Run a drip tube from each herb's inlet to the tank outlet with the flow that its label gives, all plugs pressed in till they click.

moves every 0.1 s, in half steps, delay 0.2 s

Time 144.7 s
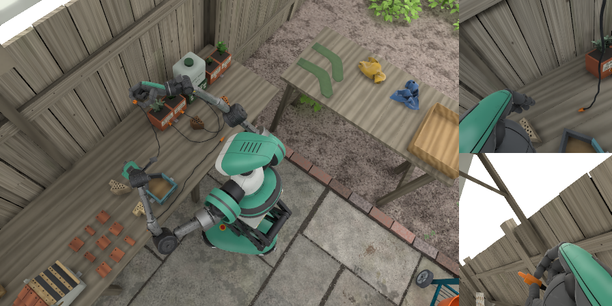C565 R427753420441520422420471553001t518535607i519557607m507545563r490543556l478541551e532815448 L420842383514597517578500438096t515512623i521394624m504394625r487393622l472396602e454856305

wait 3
Rt503526482i507473476
hold
hold
R517506511502502500500
R534518524506506496500e526510584
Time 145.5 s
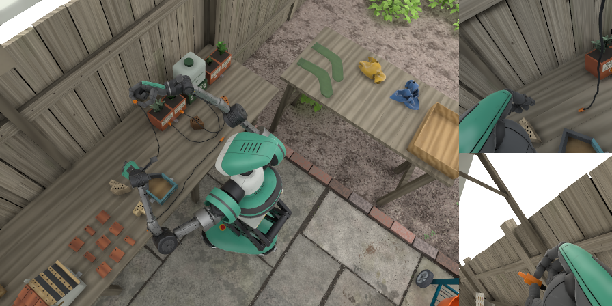C565 R427753420441520422420471553001t518535607i519557607m507545563r490543556l478541551e532815448 L420842382514597517578500438096t515512623i521394624m504394625r487393622l472396602e454856305

R553536544509510491500
R570548553513512489500
R578556559515514487500
R578556557515516485500
R574556557513516483500
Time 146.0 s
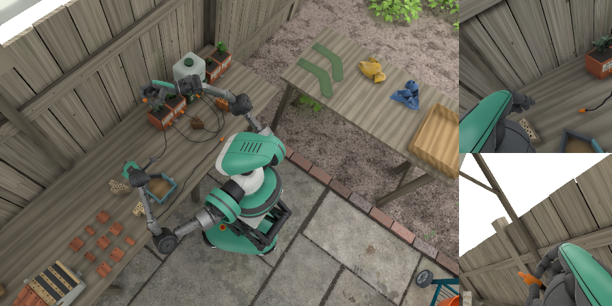C565 R439762429436529429423472557001t518535607i519557607m507545563r490543556l478541551e544818474 L420842383514597518578500438096t515512623i521394624m504394625r487393622l472396602e455856305

R572558555511514481500
R570560555511514479500
R568564555511516479500
R566566555509518479500
R564568554506518477500
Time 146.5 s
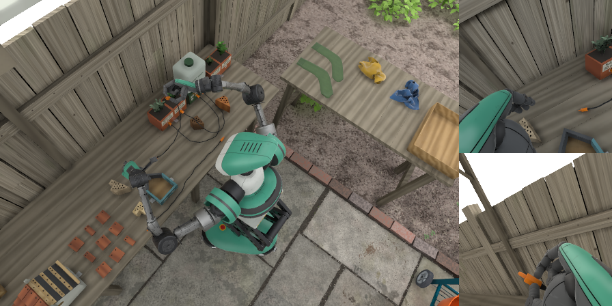C565 R458778445432545442428478566001t518535607i519557607m507545563r490543556l478541551e562823489 L420842382514597518578500438096t515512623i521394624m504394625r487393622l472396602e455856305

R560570552504516478500
R556574550504516478500
R554578552502518476500
R552580550500520476500
R550580549498520476500
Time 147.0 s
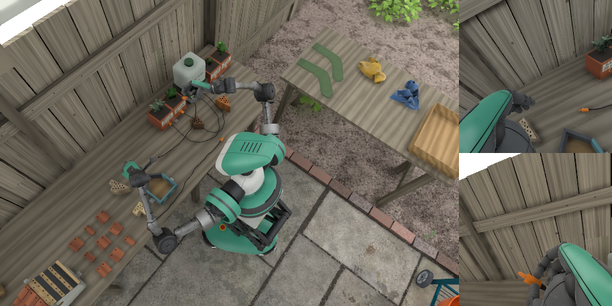C565 R474798459434560455437489577001t518535607i519557607m507545563r490543556l478541551e578830497 L420842382514597518578500438096t515512623i521394624m504394625r487393622l472396602e455856305

R550580549496520476500
R548582551494520476500
R548582551494520478500
R548582551492520478500
R546582553490522477500t503526481
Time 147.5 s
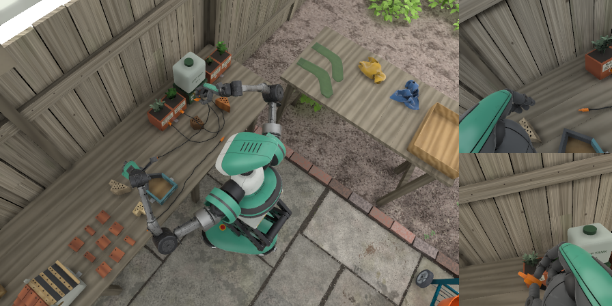C565 R488821472440571464452504588001t518535607i519557607m507545563r490543556l478541551e591839500 L420842382514597518578500438096t515512623i521394624m504394625r487393622l472396602e455856305

R544580557490524477500
R542580561488524479500
R539578565486524479500
R537576570484524479500
R533572576483526481500
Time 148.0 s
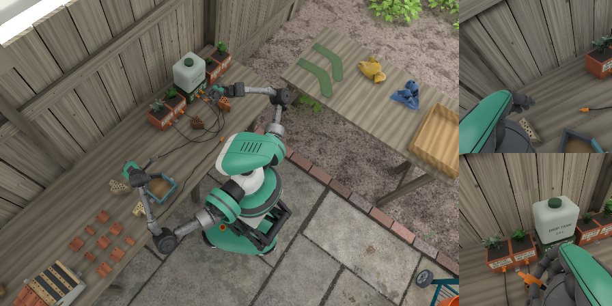C565 R501843487446578468473521594001t518535607i519557607m507545563r490543556l478541551e602848501 L420842382514597518578500438096t515512623i521394624m504394625r487393622l472396602e455856305

R532570578481526483500
R530568582481528483500
R526564586481528485500
R522564587479528485500
R520562587477528488500e504508502
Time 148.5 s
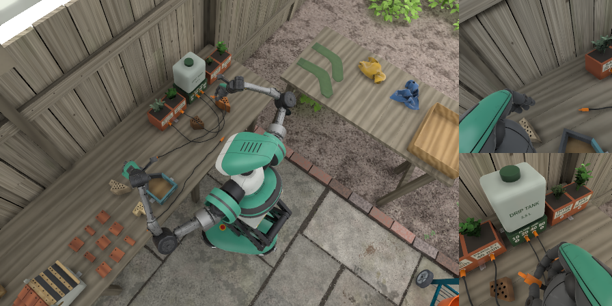C565 R510862508451580466501540592001t518535607i519557607m507545563r490543556l478541551e609855500 L420842382514597518578500438096t515512623i521394624m504394625r487393622l472396602e455856305

R516564585477528490500e500506502
R514564581479530491500e494506502
R509568576477530494500
R505570570478530496500
R502570556480526495500
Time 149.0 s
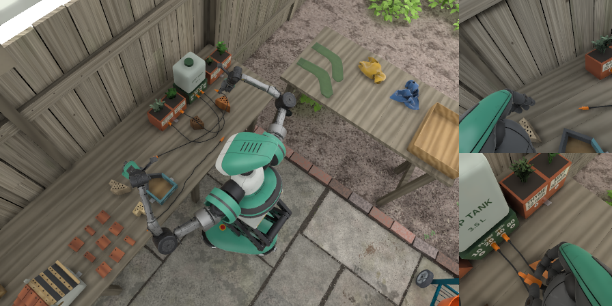C565 R515879530449577462527557578001t518535607i519557607m507545563r490543556l478541551e608857501 L420842382514597517578500438096t515512623i521394624m504394625r487393622l472396602e455856305

R497562542484522497500
R494550528488518499500
R493536519490514499500
R497520508
hold
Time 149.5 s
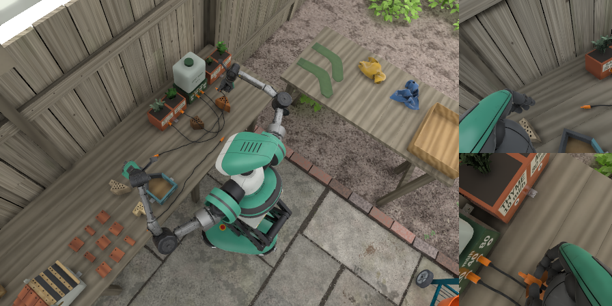C565 R515896542443572461543567560001t518535607i519557607m507545563r490543556l478541551e603860502 L420842383514597517578500438096t515512623i521394624m504394625r487393622l472396602e455856305

hold
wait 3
Rt503527480i507473477
R496502504
R483512515500500502500
R468522524502498504500
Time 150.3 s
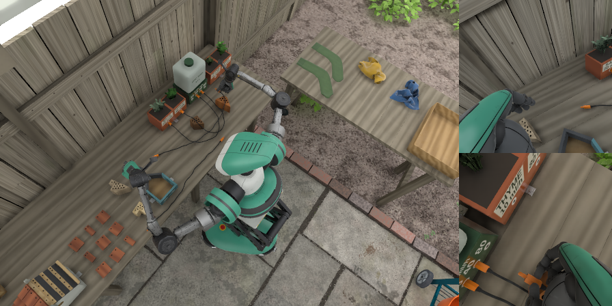C565 R515897543442572461544568558001t518535607i519557607m507545563r490543556l478541551e603860502 L420842382514597517578500438096t515512623i521394624m504394625r487393622l472396602e455856305

R456530533502496504500
R452536535502496504500
R458546531
R468546526502498502500
R475538520
